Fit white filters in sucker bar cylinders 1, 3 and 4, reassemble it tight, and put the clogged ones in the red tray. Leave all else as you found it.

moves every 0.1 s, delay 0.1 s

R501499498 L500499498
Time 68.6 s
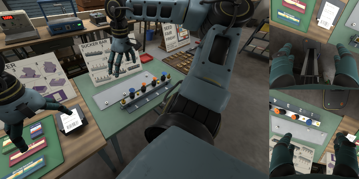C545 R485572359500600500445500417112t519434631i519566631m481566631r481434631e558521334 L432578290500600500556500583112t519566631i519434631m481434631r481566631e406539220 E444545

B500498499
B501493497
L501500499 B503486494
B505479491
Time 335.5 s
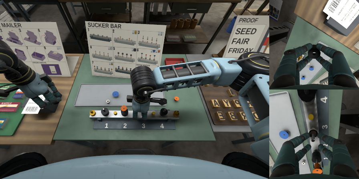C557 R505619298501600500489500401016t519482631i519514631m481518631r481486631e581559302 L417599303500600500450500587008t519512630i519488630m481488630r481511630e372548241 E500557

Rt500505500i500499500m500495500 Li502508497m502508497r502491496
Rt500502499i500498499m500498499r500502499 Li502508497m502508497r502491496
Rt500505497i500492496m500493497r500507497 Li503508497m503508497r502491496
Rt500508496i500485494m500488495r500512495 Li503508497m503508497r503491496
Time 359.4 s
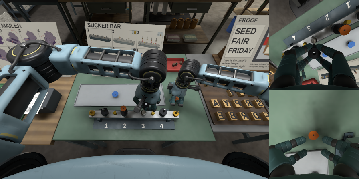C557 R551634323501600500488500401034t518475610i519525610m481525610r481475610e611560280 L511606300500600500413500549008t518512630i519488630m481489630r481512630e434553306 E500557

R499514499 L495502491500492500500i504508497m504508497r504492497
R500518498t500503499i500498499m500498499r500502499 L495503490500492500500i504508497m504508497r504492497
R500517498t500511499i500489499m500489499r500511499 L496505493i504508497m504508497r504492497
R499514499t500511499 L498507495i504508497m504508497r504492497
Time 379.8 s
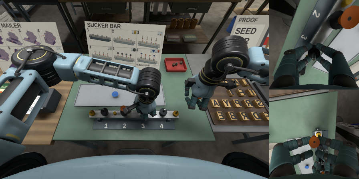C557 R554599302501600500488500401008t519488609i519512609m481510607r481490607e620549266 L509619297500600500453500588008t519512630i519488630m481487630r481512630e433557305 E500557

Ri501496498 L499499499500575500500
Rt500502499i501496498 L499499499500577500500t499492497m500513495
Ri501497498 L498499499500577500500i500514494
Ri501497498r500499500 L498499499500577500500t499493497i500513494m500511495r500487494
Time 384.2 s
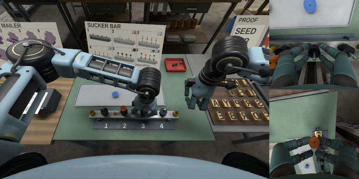C557 R554599302501600500488500401008t519488609i519512609m481509607r481490607e620548266 L509619298500600499600500507028t519522631i519478631m481479631r481522631e434553306 E500557

Ri501495497 L499499499500424500500
Ri501495497m500499500 L499499498500424500500
Rt500502499i501496498 L499500498500424500500
Ri501497498m500501501r500499501 L499500499501424500500
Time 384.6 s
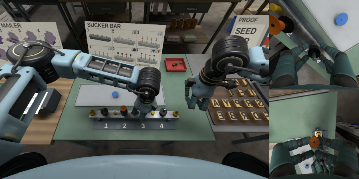C557 R554599302501600500488500401007t519489608i519512609m481508606r481492607e620548266 L509619297500600499557500582028t519522631i519478631m481479631r481522631e433553306 E500557

Ri501497499 L499500499501423500500
Ri501497499 L499500499500423500500
Ri501498499m500501501r500499501 L499500499500423500500t500495500i500505500m500505500r500494500
Ri501497498 L499500499500424500500
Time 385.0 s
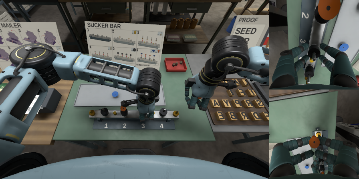C557 R554599302501600500488500401007t519489609i519512609m481509607r481491607e620548266 L509619297500600500461500592027t519522631i519478631m481479631r481522631e433556305 E500557

Rt500501500i501497498m500501501 L499499499500433500500t500495500i500505500m500505500
Ri501497498m500501500r500499500 L499499499500456499500t500495500i500505500m500505500r500495500
Ri501497498 L499500499500478500500t500498499i500503499m500503499r500496499
Ri501498498m500501500 L499500499t500495498i500508497m500508497r500491497
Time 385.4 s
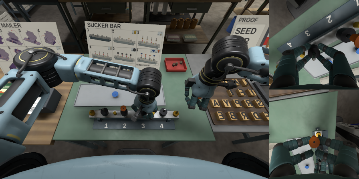C557 R554599302501600500488500401008t519488609i519512609m481509608r481491608e620548266 L509619297500600500411500546015t518515631i519484631m481484631r481515631e433558305 E500557

Ri501498498 Lt500493497i500513495m500513495r500487495
Rt500502499i501497498 Lt500494498i500510496m500511496r500489496
Ri501496498m500499500r500501500 L499499499500502499500i500510496m500511496r500490496
Rt500503498i501496498m500499499 L499499499500520499500t500494498i500511496m500512495r500488495
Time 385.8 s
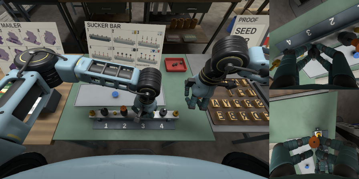C557 R554599302501600500488500401008t519488609i519512609m481510608r481490608e620548266 L509619297500600500410500543010t519513630i519487630m481486630r481512630e433558305 E500557

Ri501496498 L499499499500544500500
Ri501497498 L499499499500564500500i500511495m500512495
Rt500502499i501497498 L499499499500573500500t500493497i500514494m500514494r500486493
Ri501497498r500499500 L499499499500576500500t500492496i500515493m500516493r500484492e500490501
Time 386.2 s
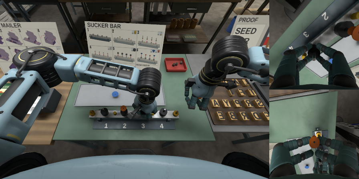C557 R554599302501600500488500401007t519489609i519512609m481509607r481491608e620548266 L509619297500600500433500574009t519512630i519488630m481487630r481512630e433557305 E500557

Ri501497498 L499499499500577500500t499491496i500517492m500518492r500482491
Ri501497499m500501501 L498499499500577500500
Ri501497499 L498499499500577500500
Ri501497499 L498499499500576500500
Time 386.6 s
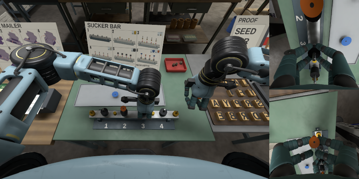C557 R554599302501600500488500401008t519489609i519512609m481509607r481490608e620548266 L509620297500600500515500599006t519511629i519489630m481488630r481511630e433555305 E500557

Ri501497498 L499499499500576500500
L499499499500576500500
L499499499500577499500
L499499499500577499500
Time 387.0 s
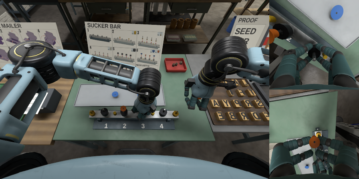C557 R554599302501600500488500401008t519489609i519512610m481510608r481490608e620548266 L509620297500600499586501550006t519511629i519489630m481489630r481511630e434553306 E500557

L499498499500577499500
L499498499500577500500
L499499499500576500500
L499499499500576500500
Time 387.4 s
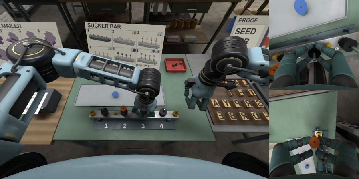C557 R554599302501600500488500401008t519489609i519512609m481510608r481490608e620548266 L509620297500600499593500464006t519511629i519489630m481489630r481511630e434552306 E500557

L499499499500576500500
L499499499500577500500
L499499499500577500500
L499498499500577500500
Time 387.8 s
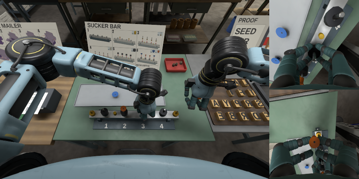C557 R554599302501600500488500401008t519489609i519512609m481510608r481490608e620548266 L509620297499600500531500405006t519511629i519489630m481489630r481511630e435551306 E500557

L498498499500577500500
L498499499499577500500
L498499499499576500500
L498499499500576500500
